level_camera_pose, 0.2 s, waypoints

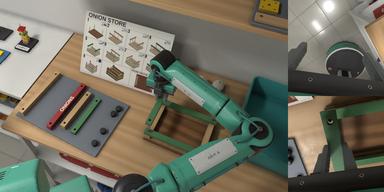R 91 914 643, 4 100 -2, 91 -5 -42, 23. L -701 849 522, 0 100 0, 91 0 40, 110. Base. Camera 1060, 2 81 58, 100 -2 0
R523728411504600498591495458023 L325712380500600500591500540110 B500500500

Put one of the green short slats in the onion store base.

R522729411504600498591496458000
